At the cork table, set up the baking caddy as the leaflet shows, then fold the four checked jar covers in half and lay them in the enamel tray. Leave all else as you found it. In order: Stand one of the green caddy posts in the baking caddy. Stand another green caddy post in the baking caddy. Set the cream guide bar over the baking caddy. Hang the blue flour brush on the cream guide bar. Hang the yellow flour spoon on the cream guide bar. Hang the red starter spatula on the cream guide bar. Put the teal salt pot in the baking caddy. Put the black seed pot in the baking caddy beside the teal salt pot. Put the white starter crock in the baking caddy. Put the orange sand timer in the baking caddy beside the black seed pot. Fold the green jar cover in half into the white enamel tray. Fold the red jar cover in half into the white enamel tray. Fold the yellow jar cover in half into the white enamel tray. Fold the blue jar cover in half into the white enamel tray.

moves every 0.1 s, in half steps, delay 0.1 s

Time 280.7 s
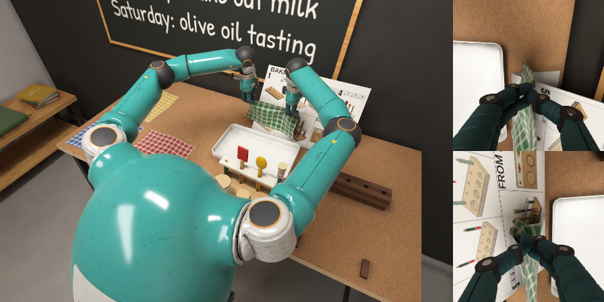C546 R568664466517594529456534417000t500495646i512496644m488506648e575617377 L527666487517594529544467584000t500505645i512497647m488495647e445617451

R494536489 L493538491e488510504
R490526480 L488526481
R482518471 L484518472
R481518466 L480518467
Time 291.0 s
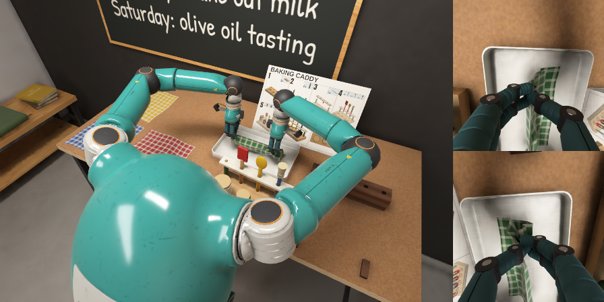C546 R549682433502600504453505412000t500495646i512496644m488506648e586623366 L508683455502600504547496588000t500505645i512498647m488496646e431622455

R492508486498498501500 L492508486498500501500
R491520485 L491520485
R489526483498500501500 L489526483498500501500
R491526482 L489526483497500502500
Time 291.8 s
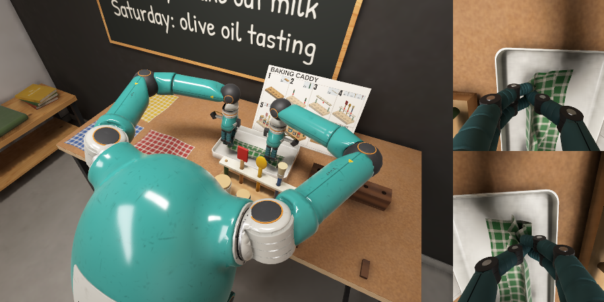C546 R545690426501600502453502412000t500495646i512496644m488506648e587628364 L504691448500600501547499588000t500505645i512498647m488496646e429627455

R495522494 L495522494498500501500
R496514495 L496514495498500501500
R498506497
hold
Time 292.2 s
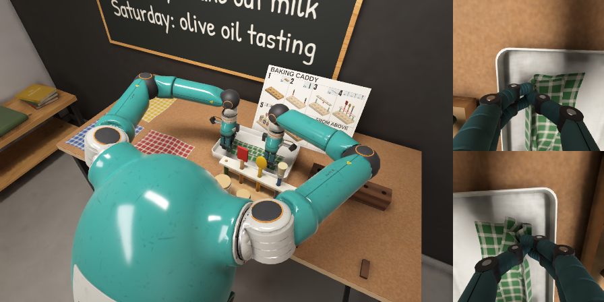C546 R545694425500600500453500412000t500495646i512496644m488506648e587630364 L503696447500600499547501588000t500505645i512498647m488496646e429629455

hold
Rt500526483i500488492m500477486 Lt500476485i500519489m500519490
Rt500510492i500502498m500491493 Lt500490493i500506495m500506495
Rt500491499i500516502m500508498 L500500500t500507499i500490499m500492499
Rt500483500i500523503m500514499 Lt500514501i500484500m500487500
Rt500481502i500523504m500515500 Lt500515502i500484501m500486501
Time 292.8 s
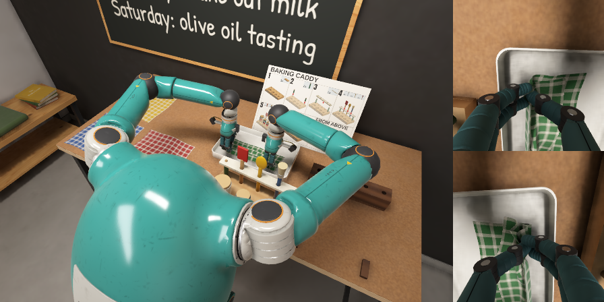C546 R545694425500600500453500412000t500493643i512502643m488508646e587630364 L503696447500600499547501588000t500508644i512493646m488493645e429629455

Rt500488501i500514502m500510500 Li500489501m500491501
Rt500497500i500505500m500504500 Lt500503500i500496500
Ri500501500
Rt500501500m500499500 Lt500499500i500501500m500501500
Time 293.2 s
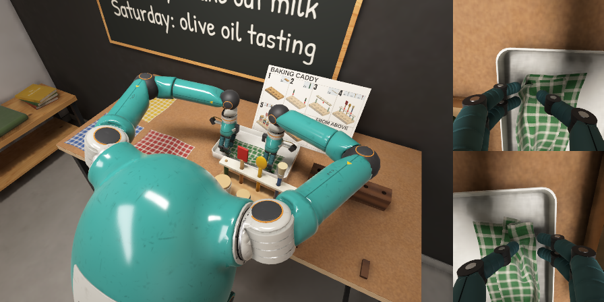C546 R545694425500600500453500412025t500479645i512520646m488520646e587630364 L503696447500600499547501588021t500519645i512481646m488482646e429629455

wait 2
R501496502 L500496500
R501492502 L501490502
R501482502 L501480504
R504476505 L502474506t500499500
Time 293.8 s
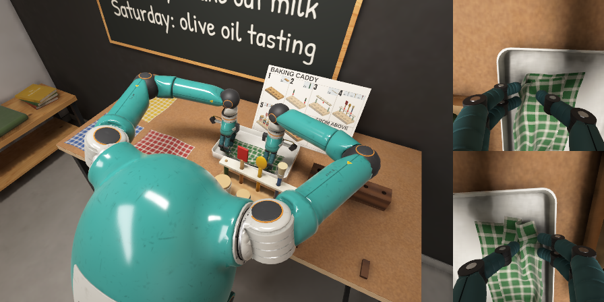C546 R545692425500600500453500412024t500479645i512521646m488520646e587629364 L504693447500600499547501588020t500519646i512482646m488482646e429628455

R507476512 L505476514t500496499i500503500m500502500
R513482520 L510484523t500499500i500499500m500499500
R519490528 L514490532i500501500m500501500
R521496534 L517496538
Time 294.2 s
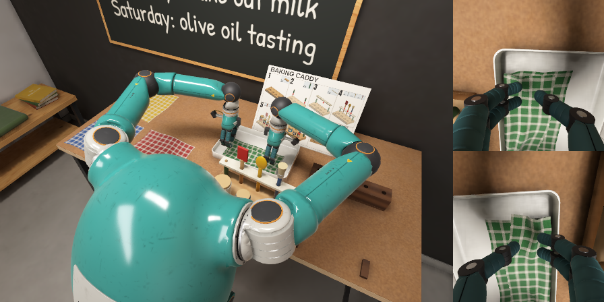C546 R547688429500600500453500412024t500479645i512521646m488520646e586627366 L506689452500600499547501588018t500517645i512482646m488483646e431626455

R520504533e488496514 L515504536
R519512528500500500500 L514512532
R517520525 L514520527
R514524522 L511524524
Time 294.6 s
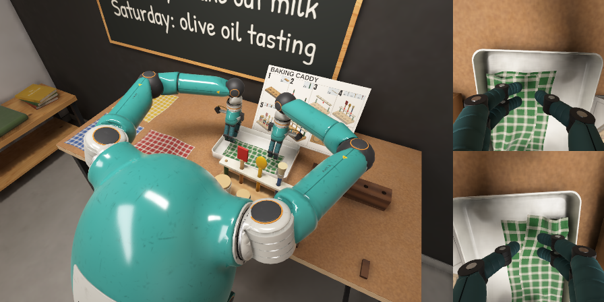C546 R551689435500600500453499412024t500479645i512521646m488520646e584627368 L508691458500600499547501588017t500518645i512483646m488483646e433627454

R513524520 L510524523
R512524519 L512522521
R509518515 L508516517
R506510511 L505510509
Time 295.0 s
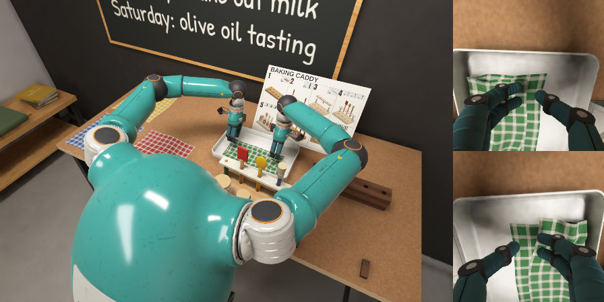C546 R554695440500600499453499411024t500479645i512521646m488520646e581631371 L511696464500600499547501588017t500518645i512483646m488484646e437630453

L502504506
L501502502
L500500500
hold
R500502500t500499500m500501500
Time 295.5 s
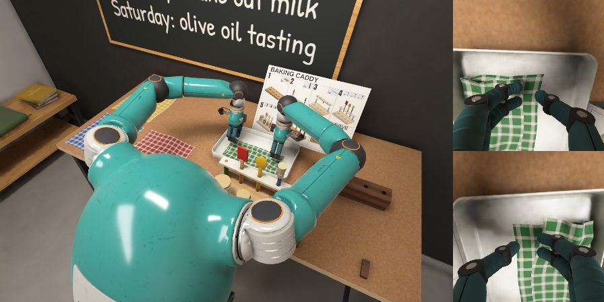C546 R554695440500600500453500412024t500479645i512521646m488520646e581631371 L511697464500600499547501588017t500518645i512483646m488484646e437631453

R500504500 L500504500
R500508500498500501500 L500508500498500501500
R500512500 L498512501497500502500
R500514500497500500500 L498514501497500502500
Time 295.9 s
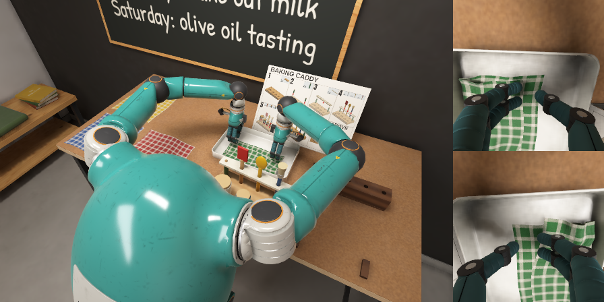C546 R554697440499600499453499412026t500478645i512521646m488520646e581632371 L511698464499600498547502588017t500518645i512483646m488484646e438631453

R500514500497500500500 L500516500496500501500
R500512500498500501500 L501514502
R500510500 L501510502498500501500
R500508500 L500508500
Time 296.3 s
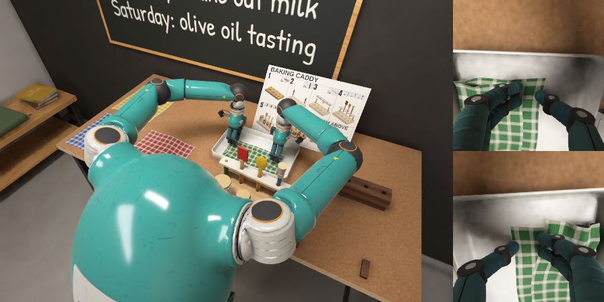C546 R554700440499600498453497412026t500478645i512521646m488521646e580633372 L511701465498600496547505588017t500518645i512483646m488484646e439633453

R500506500 L500508500
R500506500 L500506500
hold
hold
Rt500500501 L496506495t500506500i500496500m500495500
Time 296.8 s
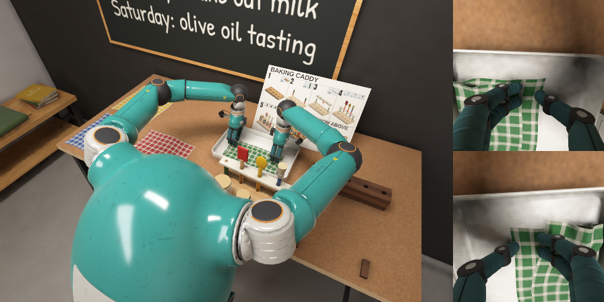C546 R554701440499600498453498412025t500478645i512521646m488521646e580634372 L511702465498600496547504588017t500517645i512483646m488484646e439634453

R500504500 L494506492t500507500
L494506492t500511500i500493500m500493500
Rt500499501 L495506494t500509501
L496504495t500508501
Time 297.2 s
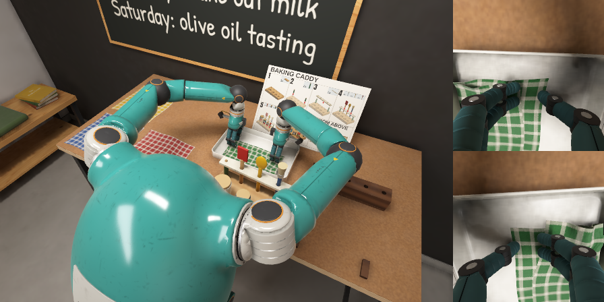C546 R554700440499600498453498412025t500479645i512521646m488521646e580634372 L510702463498600496547504588028t500524644i512478646m488478646e438634453

Li500497500
Li500499500
Rt500498500 Lt500501501i500502500m500501500
Rt500504500i500496500m500497500 Lt500494499i500507499m500506499
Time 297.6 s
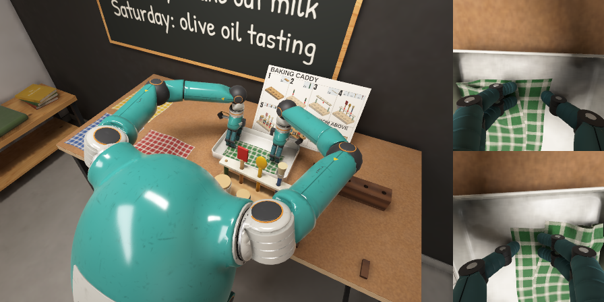C546 R554700440499600498453498412025t500479645i512521646m488521646e580634372 L510702462498600496547504588034t500527645i512476646m488476646e438634453

Rt500505500i500495500m500496500 L500506503t500484495i500514496m500513496
R500506500 Lt500474490i500520493m500520493
Rt500504500i500495500m500496500 Lt500475489i500520492m500520492
Rt500504500i500495500m500496500 L500502500t500482493i500515495m500515495
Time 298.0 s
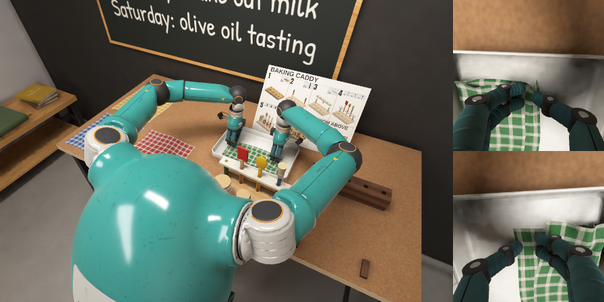C546 R554701441499600498453498412015t500484645i512516647m488517646e580634372 L510703463498600496547505588000t500504637i512494641m488494641e438634453

Ri500495500 Lt500490497i500510497m500511497
Rt500503501i500495500m500496501 Lt500490496i500510497
Rt500503501i500495500m500496501 Lt500490495i500512496m500509497
Rt500504501i500495500m500495500 Lt500489494i500513495m500510496
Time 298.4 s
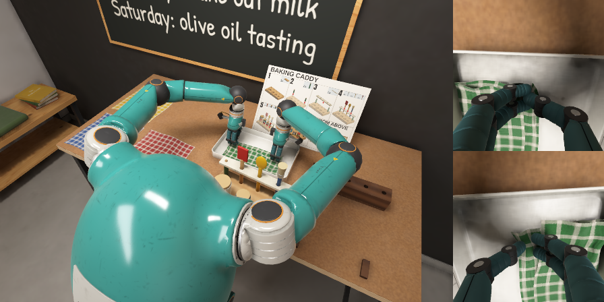C546 R554701441499600498453498412006t500489645i512511647m488513647e580634372 L510703463498600496547505588000t500502638i512496642m488498641e438634453

Rt500504501i500495500m500494500 Lt500488494m500510496
Rt500505500i500495500m500494500 Lt500487493i500513494m500510495
Rt500505500i500494500m500494500 Lm500511495
Rt500506500i500494500m500493500 Lt500486493i500514494
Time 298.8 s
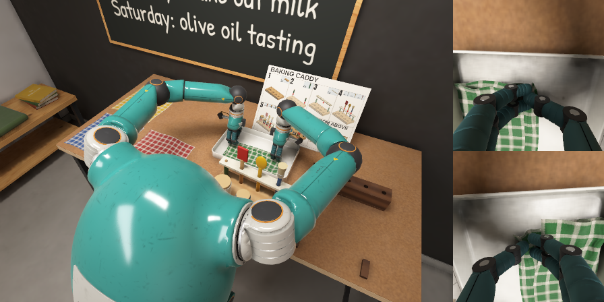C546 R554700441499600498453498412000t500492646i512507647m488508648e580634372 L510702463498600496547505588000t500502639i512497643m488499642e438634453

Rt500501499i500494499m500492499
Rt500510495i500491496m500490496 Lt500485492i500515493m500511494
Rt500522488i500483491m500482490 Lt500485491m500512494
Rt500530481i500478487m500476486 Li500516492
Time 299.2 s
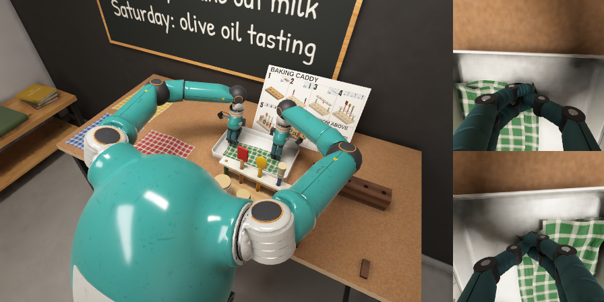C546 R554701440499600498453498412000t500495645i512502647m488503647e580634372 L510702463498600496547505588000t500502640i512497643m488499642e438634453

Ri500478487 Lt500484490m500513493
Lm500513493
Rt500523484i500480488
L500506500
hold
Ri500481489
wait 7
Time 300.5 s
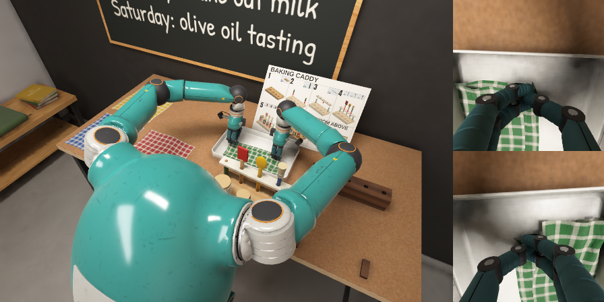C546 R554701440499600498453498412000t500500643i512498645m488498644e580634372 L510702463498600496547505588000t500502640i512498643m488500643e438634453

R500498500 L499502498
R500494500 L499498498
R499488498 L499492498t500485491m500513493
R499484498 L499484498i500510495m500514493
R499484498 L499484498t500485491
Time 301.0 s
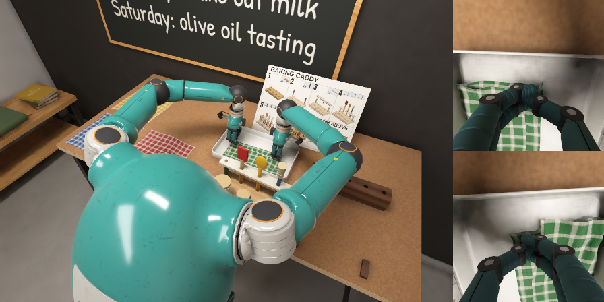C546 R554700440499600498453498412000t500501643i512498645m488498644e580634372 L510701463498600496547505588000t500499639i512504641m488500643e438633453

R498486497 L499486498e498484501
R498486497t500494502i500506502m500506502 L499484498i500511495m500515492
R499486498 L499484498t500485490i500511494
R499488498 L499488496t500484490
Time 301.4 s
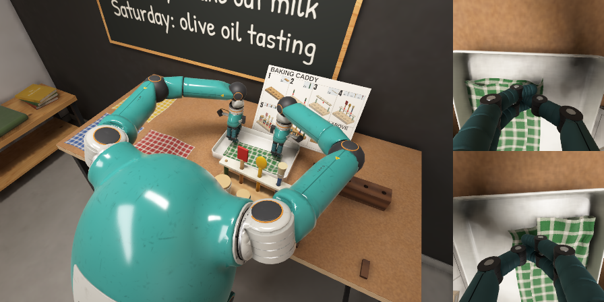C546 R554696439499600498453498412000t500498644i512500646m488501645e581631371 L510697462498600496547505588000t500499640i512504642m488500643e437630454

R499492498t500505497i500496497m500496498 L499492498t500489493i500507496m500511494
Rm500496498 L500498500t500495497i500502499m500506497
Rt500503498i500498499m500498499 Lt500501500i500497502m500502500
R500500500t500498501i500502501m500502501 L500500500t500507503i500493504m500497502
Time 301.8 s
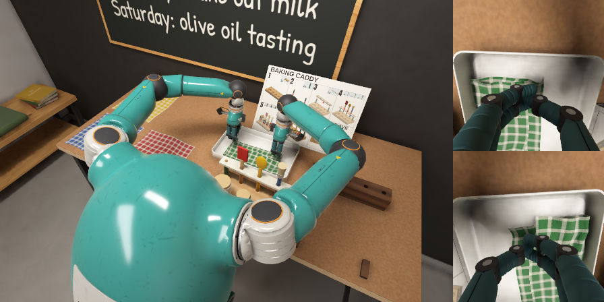C546 R554694439499600498453498412000t500499643i512501645m488501645e581631371 L509696462498600496547505588000t500500640i512503642m488499644e437629454

Rt500497501i500503501m500503501 Lt500508503i500492504m500496502
Li500492503
Ri500503501m500503501 Lt500507502i500492503
Rt500497500 Lt500507502
R500502497t500496500i500503501m500503501 L500502497t500508502i500491503m500497501
R498502491t500491501i500508501m500508501 L498504491t500511503i500487504m500493502
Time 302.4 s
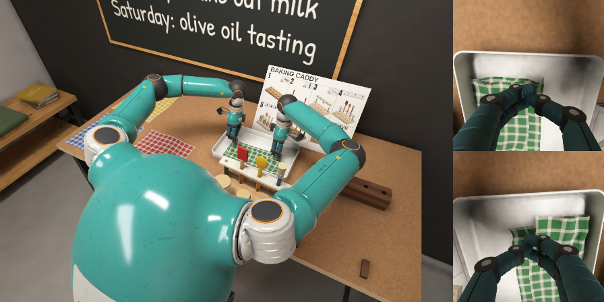C546 R554694439499600498453498412000t500497643i512502646m488502645e581631371 L509696462498600496547505588000t500503640i512502643m488496646e437629454

R495504484t500486502i500513502m500514502 L498506484502500499500t500515504i500482505m500490502
R494506479t500485502i500515502m500515502 L497506480t500516504i500479505m500490501
R493508475t500491501i500509501m500509501 L496506478502500499500t500508502i500489502
R493506475t500497501i500504500 L496508478502500499500i500496500m500497500
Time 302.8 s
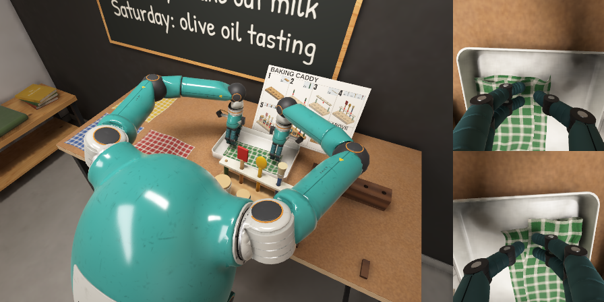C546 R552696435499600498453498412016t500483644i512515647m488516647e584632368 L509697458499600497547503588016t500518644i512484648m488486647e435630454

R496506478m500501500 L497510480502500499500t500499501
R495508484i500499500m500499500 L497510487i500501500
R497510490t500501500 L498510494i500501499
R498510494t500501500 L499510496t500499500m500501499
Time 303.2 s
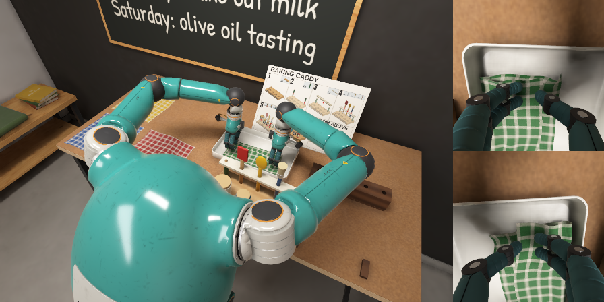C546 R552697431499600498453498412016t500483645i512516647m488516647e586632366 L508699455499600498547502588016t500517645i512484648m488485647e434631454

R499510496t500501500m500499500 L499510496t500499500i500501499
R499510498t500501500i500499499 L500510497t500499500i500501500m500501500
R499510498 L500510497
R499510498t500501500m500499499 L499508498
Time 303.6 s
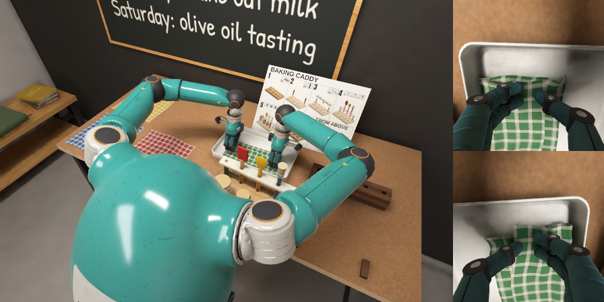C546 R551699431499600498453498412014t500484645i512515647m488515647e586633366 L508701454499600498547502588014t500516645i512485647m488486647e434631454

R500508497m500499500 L499506498t500499501i500501500
L500504500t500499500i500502499m500503499
R502502503t500501500i500499500m500498500 L502504503t500495498i500505498m500505498
R505502509t500505499i500496499m500496499 L503504508t500495498i500506498m500506498
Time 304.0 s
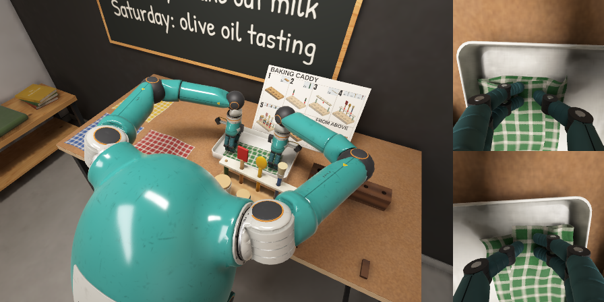C546 R551700430499600498453498412013t500485645i512514646m488514647e586634366 L508702454499600498547502588010t500514645i512487646m488488646e434632454

R505502514t500507497i500494498m500494497 L503504508t500497499i500504499m500503499
R505500514t500505498m500495498 L505502509i500501500
R504500512t500501500i500498500m500498500 L505500509t500501501
R503500510t500494503i500504502m500505502 L503500508t500502501m500499501
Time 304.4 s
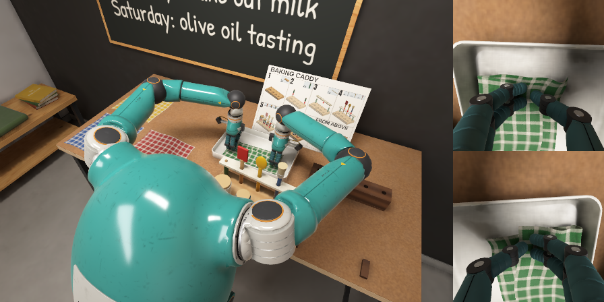C546 R553701433499600498453497412001t500491643i512509645m488509645e584634367 L509702456499600498547502588004t500511644i512490645m488491645e435632454

R503500508m500505502 L502502506i500499501
Ri500504501 Lt500502501
hold
Lt500502501
Rt500498500
